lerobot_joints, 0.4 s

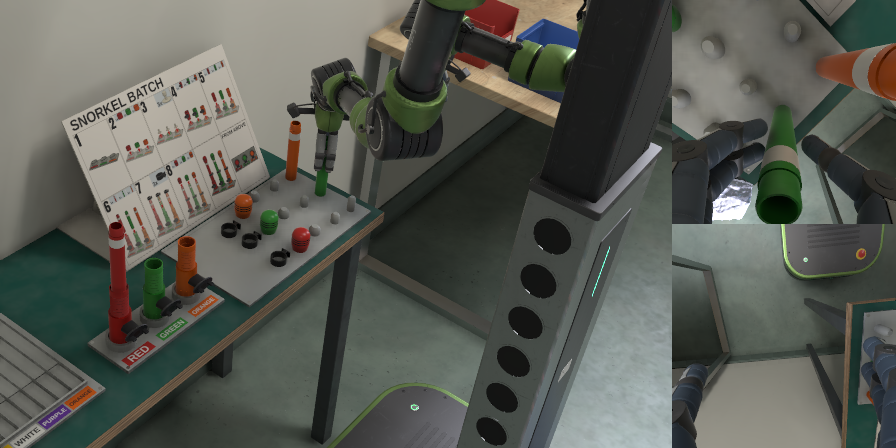R joints -7 -19 112 -40 -97 -87, 334 -261 947, 0 0 -100, 0 100 0, 126, tips 0 -75 146, 12 74 147, -12 74 147. L joints -36 6 72 17 -40 153, 448 -73 854, 0 1 -100, 59 -81 0, 29, tips 0 24 145, 12 -22 146, -12 -23 147. Torso joints 815. Base. Camera -468 1309 1984, 42 -67 -62, -80 -60 10
{"right_j1.pos": -6.9, "right_j2.pos": -19.4, "right_j3.pos": 112.4, "right_j4.pos": -39.7, "right_j5.pos": -96.8, "right_j6.pos": -86.7, "right_grip.pos": 100, "right_thumb_x.pos": 0.0, "right_thumb_y.pos": -74.9, "right_thumb_z.pos": 145.6, "right_index_x.pos": 11.5, "right_index_y.pos": 73.7, "right_index_z.pos": 146.7, "right_middle_x.pos": -11.5, "right_middle_y.pos": 73.7, "right_middle_z.pos": 146.7, "left_j1.pos": -36.3, "left_j2.pos": 5.9, "left_j3.pos": 71.9, "left_j4.pos": 16.8, "left_j5.pos": -40.4, "left_j6.pos": 153.3, "left_grip.pos": 23, "left_thumb_x.pos": 0.0, "left_thumb_y.pos": 23.6, "left_thumb_z.pos": 145.5, "left_index_x.pos": 11.5, "left_index_y.pos": -22.1, "left_index_z.pos": 146.2, "left_middle_x.pos": -11.5, "left_middle_y.pos": -22.6, "left_middle_z.pos": 147.0, "t1.pos": 814.8, "forward.pos": 0.0, "left.pos": 0.0, "turn_left.pos": 0.0}

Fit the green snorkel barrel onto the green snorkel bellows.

{"right_j1.pos": -6.9, "right_j2.pos": -19.4, "right_j3.pos": 112.4, "right_j4.pos": -39.7, "right_j5.pos": -96.8, "right_j6.pos": -86.7, "right_grip.pos": 100, "right_thumb_x.pos": 0.0, "right_thumb_y.pos": -74.8, "right_thumb_z.pos": 145.6, "right_index_x.pos": 11.5, "right_index_y.pos": 73.6, "right_index_z.pos": 146.8, "right_middle_x.pos": -11.5, "right_middle_y.pos": 73.6, "right_middle_z.pos": 146.8, "left_j1.pos": -36.3, "left_j2.pos": 6.7, "left_j3.pos": 67.6, "left_j4.pos": 18.1, "left_j5.pos": -37.0, "left_j6.pos": 151.6, "left_grip.pos": 23, "left_thumb_x.pos": 0.0, "left_thumb_y.pos": 23.2, "left_thumb_z.pos": 145.1, "left_index_x.pos": 11.5, "left_index_y.pos": -22.5, "left_index_z.pos": 146.3, "left_middle_x.pos": -11.5, "left_middle_y.pos": -22.5, "left_middle_z.pos": 147.0, "t1.pos": 814.8, "forward.pos": 0.1, "left.pos": 0.0, "turn_left.pos": 0.0}
